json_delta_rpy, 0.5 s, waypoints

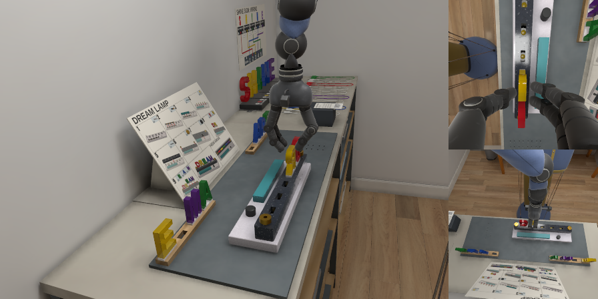R 568 -52 1016, 2 -1 -100, 100 -5 2, 25, tips 0 -24 177, 15 23 178, -15 23 178. Base. Camera 372 836 1392, 37 -84 -39, -92 -37 -9

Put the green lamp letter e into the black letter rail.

{"arm": {"position": {"x": 36.0, "y": -83.0, "z": 44.7}, "rotation": {"roll": -0.2, "pitch": 0.3, "yaw": -32.3}, "thumb": {"thumb_x": 0.0, "thumb_y": -0.3, "thumb_z": 0.0}, "index": {"index_x": 0.0, "index_y": 0.4, "index_z": 0.0}, "middle": {"middle_x": 0.0, "middle_y": -0.5, "middle_z": 0.0}}, "base": {"forward": 0.0, "left": 0.3, "turn_left": 0.0}}
